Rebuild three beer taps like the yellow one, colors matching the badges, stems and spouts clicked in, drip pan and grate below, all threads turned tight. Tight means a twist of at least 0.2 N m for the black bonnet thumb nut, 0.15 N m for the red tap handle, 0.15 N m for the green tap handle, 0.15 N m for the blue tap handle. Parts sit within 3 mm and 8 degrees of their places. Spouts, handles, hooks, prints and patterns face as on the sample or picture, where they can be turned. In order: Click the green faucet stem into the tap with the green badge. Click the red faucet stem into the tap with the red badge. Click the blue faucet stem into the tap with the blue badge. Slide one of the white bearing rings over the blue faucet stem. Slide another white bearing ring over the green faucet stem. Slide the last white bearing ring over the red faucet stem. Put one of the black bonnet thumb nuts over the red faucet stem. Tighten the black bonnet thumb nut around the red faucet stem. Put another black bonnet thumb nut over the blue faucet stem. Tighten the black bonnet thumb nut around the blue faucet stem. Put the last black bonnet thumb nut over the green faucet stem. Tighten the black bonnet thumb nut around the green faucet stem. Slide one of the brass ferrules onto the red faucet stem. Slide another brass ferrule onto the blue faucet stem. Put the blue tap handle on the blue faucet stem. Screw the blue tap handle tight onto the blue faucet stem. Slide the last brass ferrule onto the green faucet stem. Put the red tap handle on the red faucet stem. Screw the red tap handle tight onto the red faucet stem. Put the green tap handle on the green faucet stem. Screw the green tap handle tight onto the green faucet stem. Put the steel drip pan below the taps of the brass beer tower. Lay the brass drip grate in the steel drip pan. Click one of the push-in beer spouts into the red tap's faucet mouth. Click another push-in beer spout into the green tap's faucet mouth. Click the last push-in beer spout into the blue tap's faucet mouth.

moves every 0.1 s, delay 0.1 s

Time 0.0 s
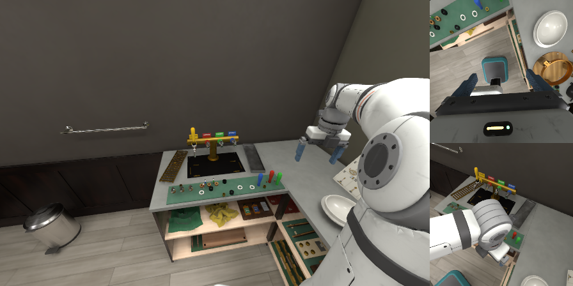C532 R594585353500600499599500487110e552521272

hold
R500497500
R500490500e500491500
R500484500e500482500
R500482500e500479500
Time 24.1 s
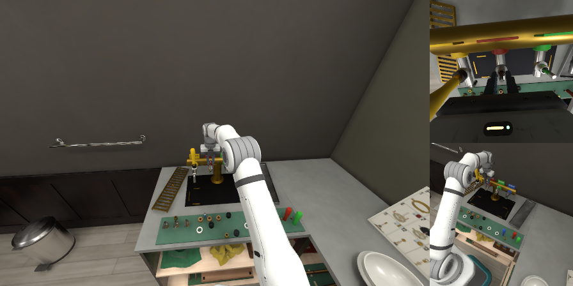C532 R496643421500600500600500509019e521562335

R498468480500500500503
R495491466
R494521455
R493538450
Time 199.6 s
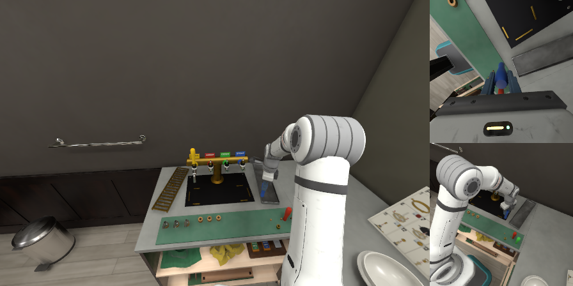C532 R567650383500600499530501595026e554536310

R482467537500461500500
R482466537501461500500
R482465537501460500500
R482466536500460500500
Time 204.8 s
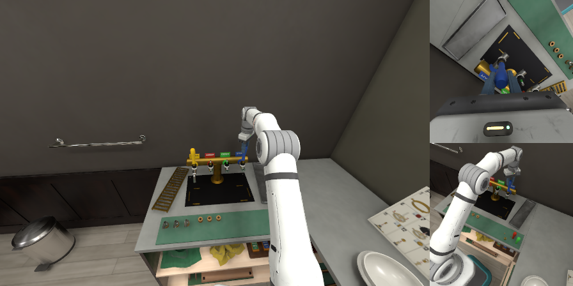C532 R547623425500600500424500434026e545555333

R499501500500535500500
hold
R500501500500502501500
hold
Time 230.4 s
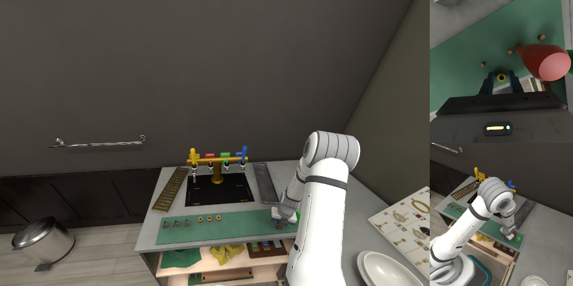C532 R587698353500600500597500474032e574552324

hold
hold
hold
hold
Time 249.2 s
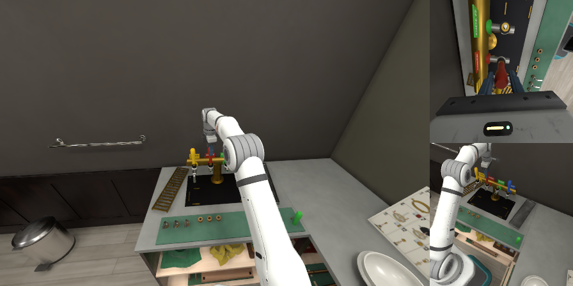C532 R496624421500600499538499408034e521558332

R500499500500442500500
R500500500500441500500
R500500499500441500500
R500499499500442500500
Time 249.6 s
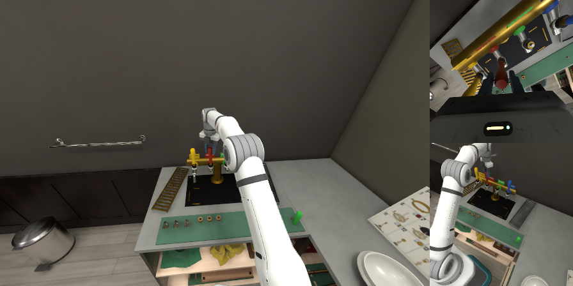C532 R496624421500600499595499469034e521558332

R500499500500442500500
R500500500500442500500
R500500500500442500500
R500500500500441500500
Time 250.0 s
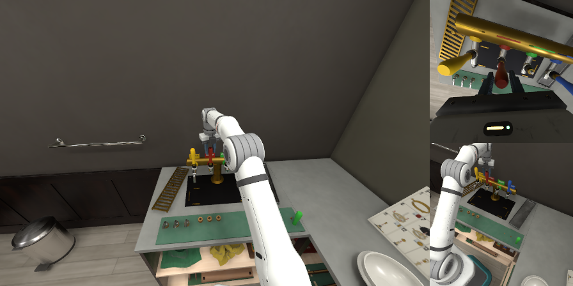C532 R496624421500600500580500560034e521558332

R500500500500441500500
R500499499500442500500
R500499499500442500500
R500499500500441500500
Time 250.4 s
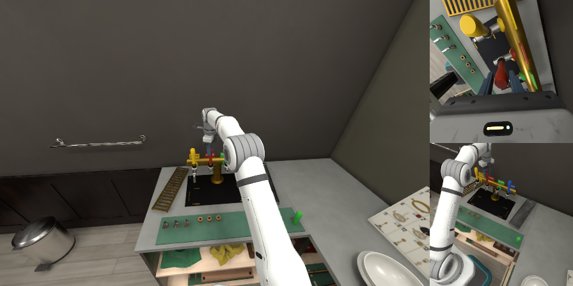C532 R496623421500600499517501599034e521558332

R500500500500441500500
R500500500500442500500
R500499499500442500500
R500499500501442500500
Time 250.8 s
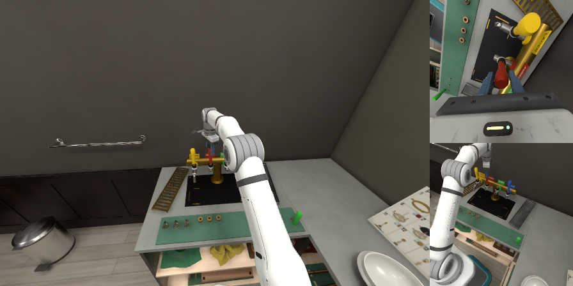C532 R496623421500600499436501577034e521558332

R500500500501442500500
R501500500500443500466
R500499500500460500500
R500500500
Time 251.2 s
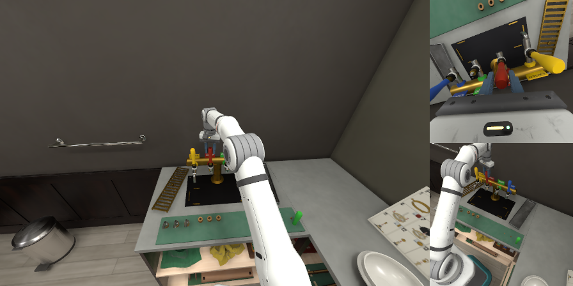C532 R496623421500600499400500501027e521558332

R500500499500497500500
hold
hold
R500500500500524500500
R500500500500548500500
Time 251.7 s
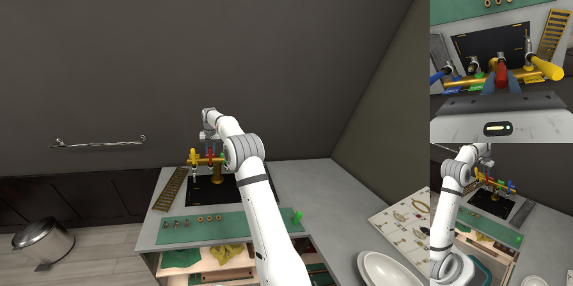C532 R496623421500600500400500499026e521558332

R500500500500558500500
R500500500500558500500
R500500500500558500500
R500500499500559500500
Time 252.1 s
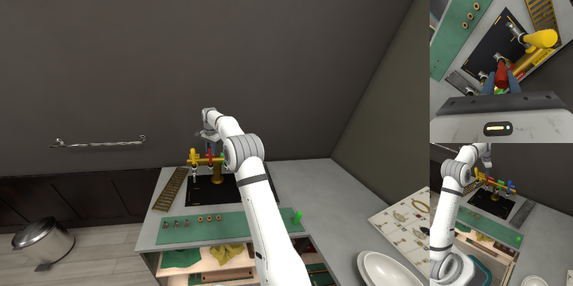C532 R496623421500600499435501576026e521558332

R500500499500559500500
R501500499500558500500
R501500499500558500500
R501500499500559500500
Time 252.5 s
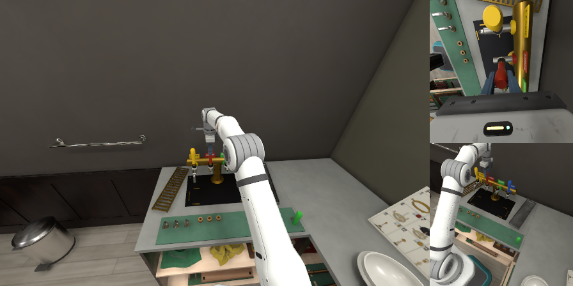C532 R496623421500600499504501600026e521558332

R501500499500559500500
R501500499500558500500
R500500499500558500500
R500500499500559500500
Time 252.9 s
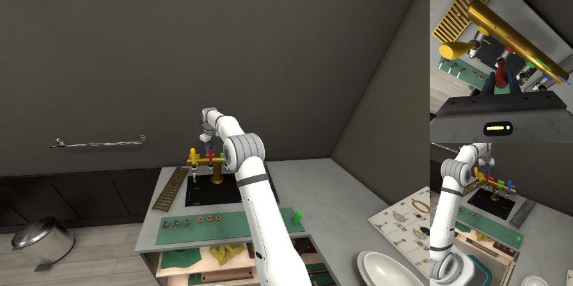C532 R496624421500600500585500553026e521558332

R500500499500559500500
R500500499500558500500
R500500499500558500500
R500500499500559500500
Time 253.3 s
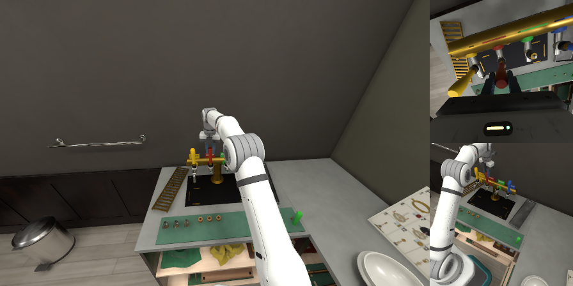C532 R496624421500600500598500481026e521558332

R500500499499559500500
R500500499499558500500
R500500499500558500500
R500500498500559500500
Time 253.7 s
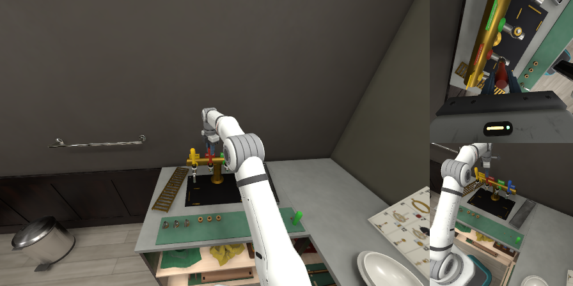C532 R496624421500600499549499413026e521558332

R500500499500559500500
R500500499499558500500
R500500499499558500500
R500500499500555500500
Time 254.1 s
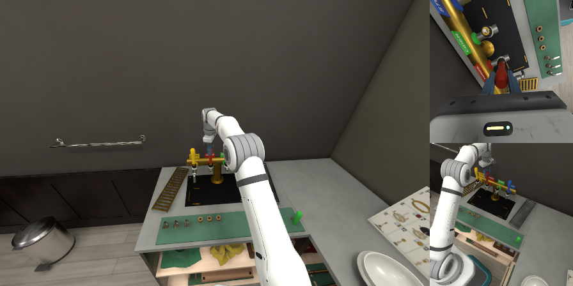C532 R496624421500600500466500406026e521558332

R500500499500535500500
hold
hold
hold
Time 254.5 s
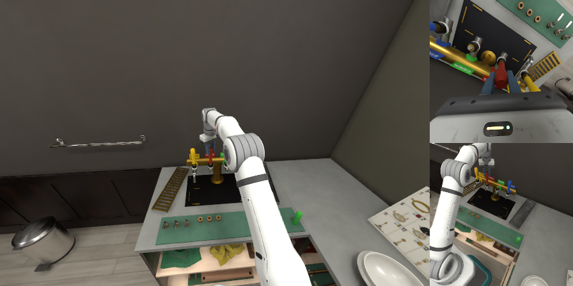C532 R496624421500600500424500436026e521558332

R500499499500500500510
R500499499500500500508
hold
R500500500
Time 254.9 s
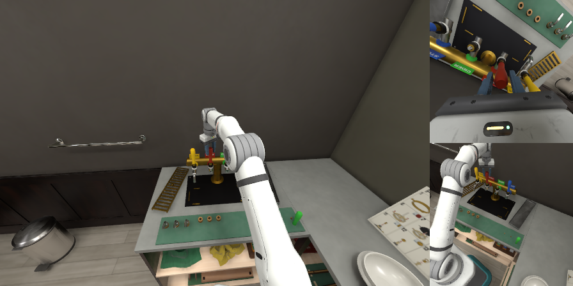C532 R496623421500600500424500436036e521558332

R500500500500488500500
R500500500500465500500
R500500500500448500500
R500500500499442500500
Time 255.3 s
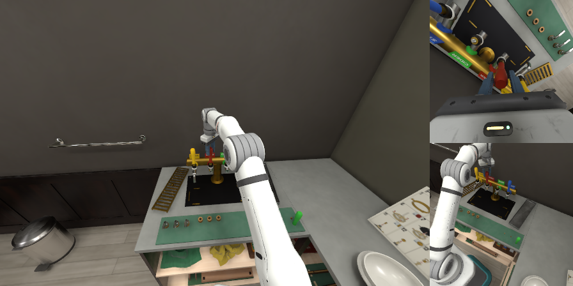C532 R496624421500600500458500409034e521558332

R500500500500441500500
R500499500500442500500
R500499499500442500500
R500500500500441500500
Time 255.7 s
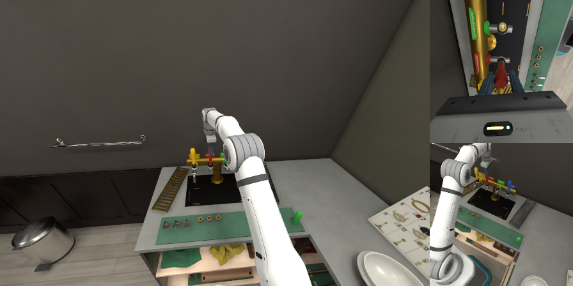C532 R496623421500600500532499405034e521558332

R500500500500441500500
R500499500500442500500
R500499500500442500500
R500500500500442500500
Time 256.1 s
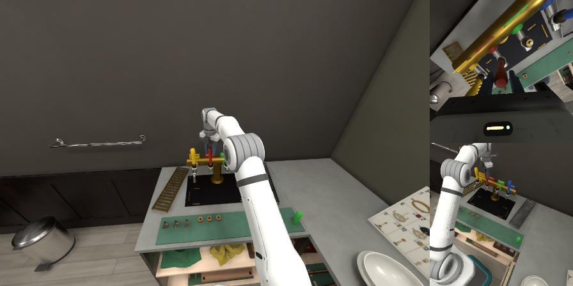C532 R496624421500600500593500462034e521558332

R500500500500441500500
R500500499500441500500
R500499499500442500500
R500499500500442500500
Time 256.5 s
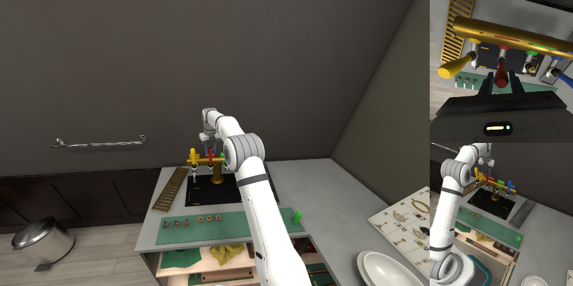C532 R496624421500600499589500546034e521558332

R500500500500442500500
R500500500500441500500
R500499500500441500500
R500499500501442500500
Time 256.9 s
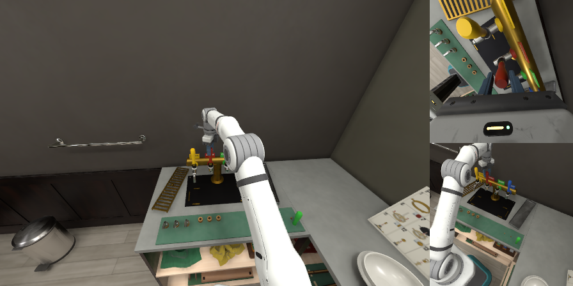C532 R496624421500600499523501597034e521558332

R500500500501442500500
R500500499500442500500
R500500499500441500500
R500500500500441500500
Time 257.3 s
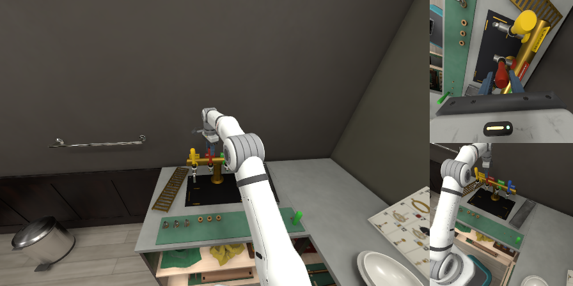C532 R496624421500600499433501574034e521558332

R500499500500442500500
R500499500500442500500
R500500500500454500466
R500500500501477500500
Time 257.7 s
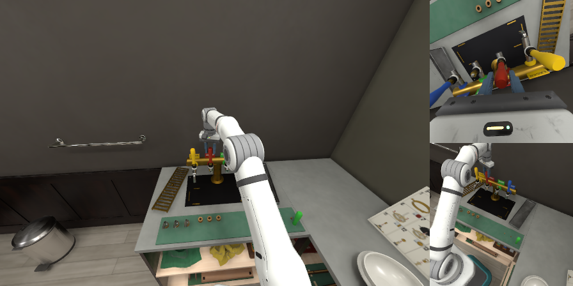C532 R496623421500600499400500510034e521558332

hold
R500499499500500500500
hold
hold
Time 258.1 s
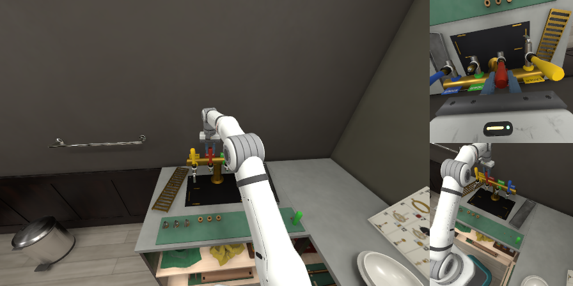C532 R496624421500600500400500499026e521558332

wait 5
R500498499
hold
hold
R500498499500524500500
R500498499500548500500
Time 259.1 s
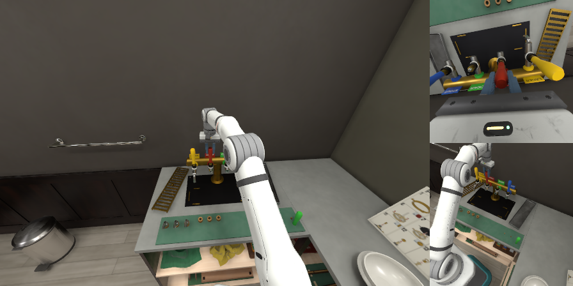C532 R496624421500600500400500502026e521558332

R500498499500557500500
R500498499500558500500
R501498499500559500500
R501498499500559500500
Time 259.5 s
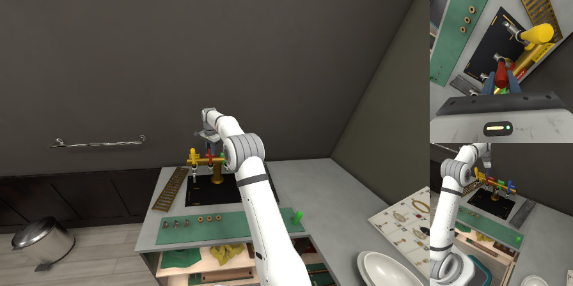C532 R496624421500600500435500576026e521558332

R501498498499558500500
R500498498499558500500
R500498498500559500500
R500498498500559500500
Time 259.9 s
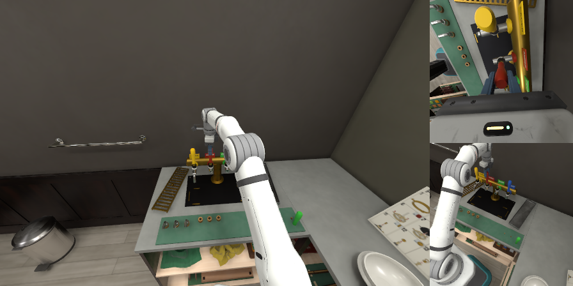C532 R496624421500600500515500599026e521558332

R501498498499558500500
R501498498500558500500
R500498498500559500500
R500498498500559500500
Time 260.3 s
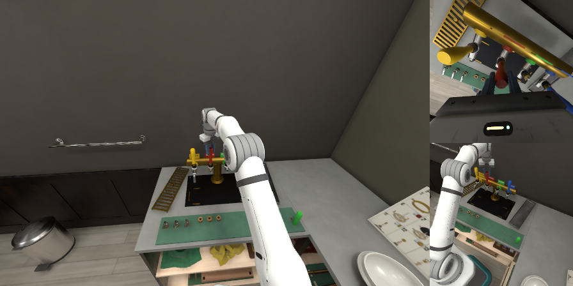C532 R496624421500600500585500553026e521558332

R500498498500558500500
R500498498500558500500
R500498498500559500500
R500498498500559500500
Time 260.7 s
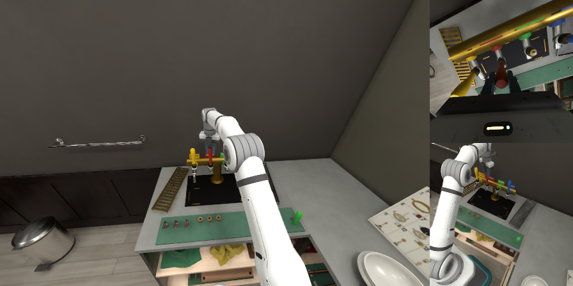C532 R496624421500600500595499470026e521558332

R500498498500558500500
R500498498500558500500
R500498498500559500500
R500498498500559500500
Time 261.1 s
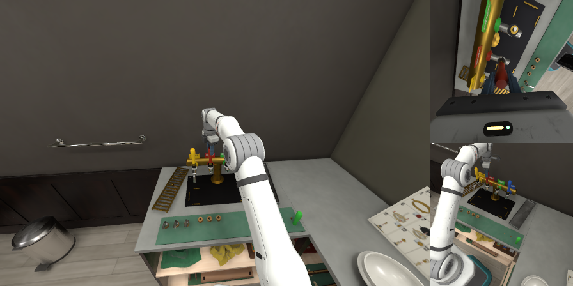C532 R496624421500600499539499408026e521558332

R500498498500558500500
R500498498500558500500
R500498498500559500500
R500498499500555500500
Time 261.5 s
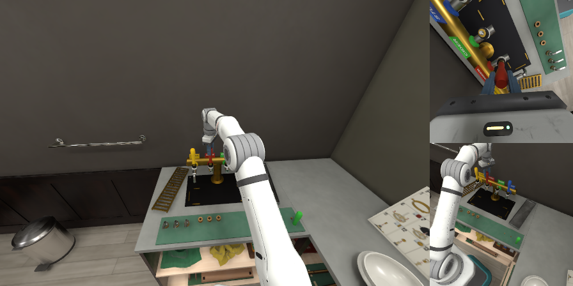C532 R496624421500600500456500410026e521558332

R500498499500534500500
R500498499500513500500
hold
hold
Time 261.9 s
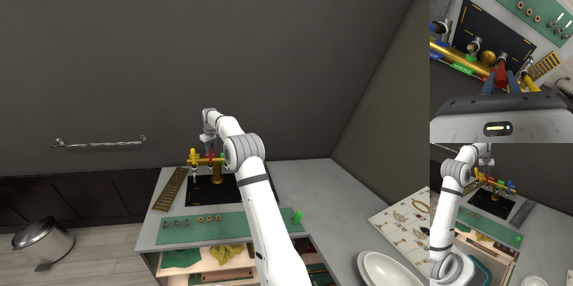C532 R496624421500600500423500436026e521558332

hold
hold
hold
R500497499
hold
hold
R500497499500500500510
R500497499500500500508
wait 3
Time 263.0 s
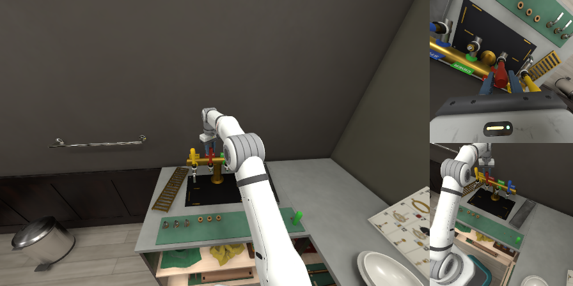C532 R496623421500600500423500436034e521558332

hold
R500501499500487500500
R500500499500464500500
R500499500500448500500
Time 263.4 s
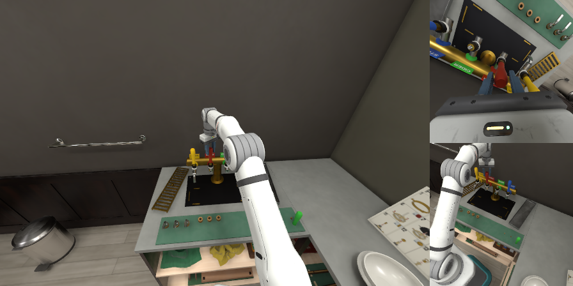C532 R496623421500600500433500426034e521558332

R500500500500443500500
R500500500500442500500
R500500499500441500500
R500500499500441500500
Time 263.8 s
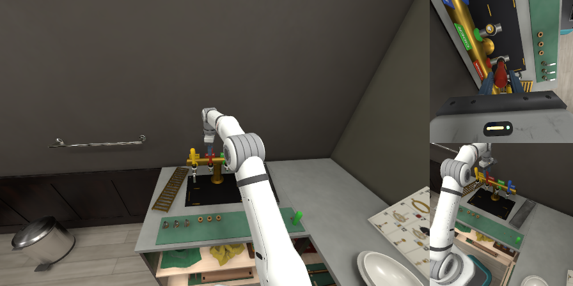C532 R496623421500600500511500401034e521558332

R500499500500442500500
R500499500500442500500
R500500500500441500500
R501500500500441500500
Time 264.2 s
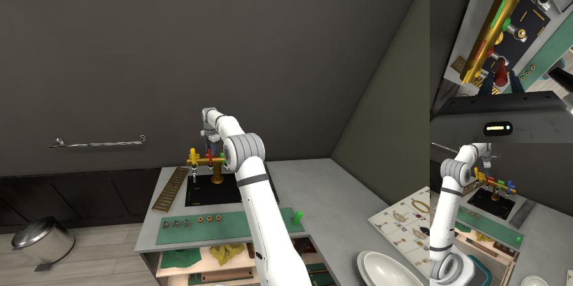C532 R496623421500600499582500443034e521558332

R501500500500442500500
R500499500500442500500
R499499500500441500500
R500500499500441500500
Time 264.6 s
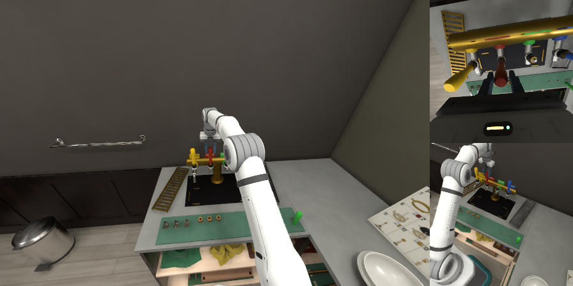C532 R496623421500600499597500526034e521558332

R500500499501442500500
R500499500501442500500
R500499500500442500500
R500500500500442499500
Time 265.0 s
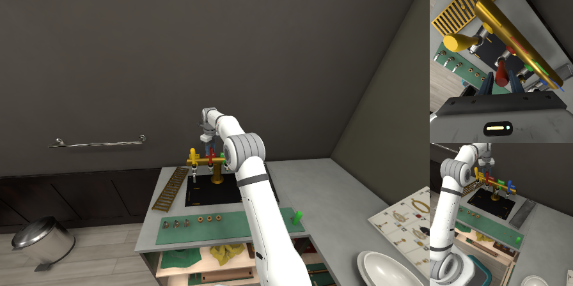C532 R496623421500600500553500585034e521558332

R500500500500441500500
R500499499500441500500
R501500500500442500500
R500500500500442500500
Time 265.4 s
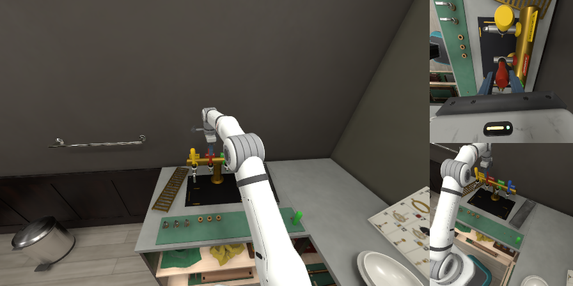C532 R496623421500600499470501595034e521558332

R500500500500442500500
R500499500500441500500
R500499500500441500500
R500500499500454500466
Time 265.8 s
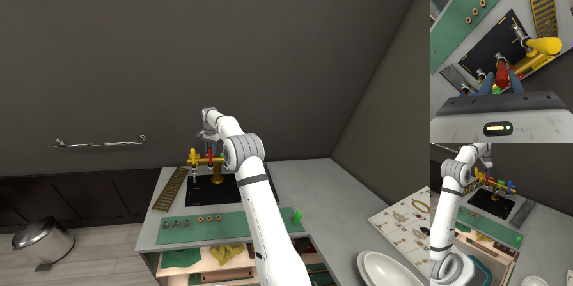C532 R496623421501600499404501529034e521558332

R500500499500478500500
hold
hold
R500499500500500501500
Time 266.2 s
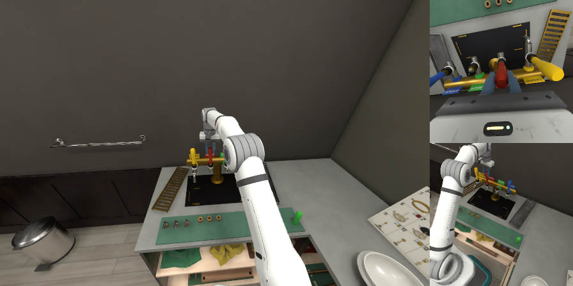C532 R496623421501600499400501499026e521558332

hold
hold
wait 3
R500500501
hold
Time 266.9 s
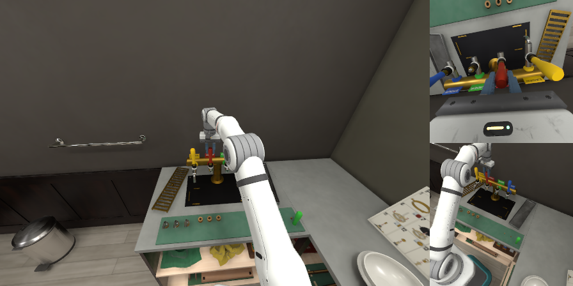C532 R496623421501600499400500499026e521558332

hold
R500500501501524500500
R500500501501548500500
R500500501501558500500
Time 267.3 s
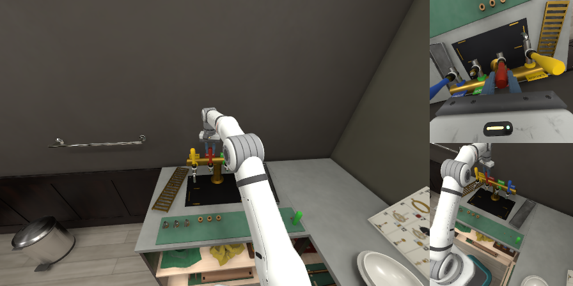C532 R496623421501600499402501522026e521558332

R500500501501559500500
R501500500501559500500
R501500500501559500500
R501500500500559500500
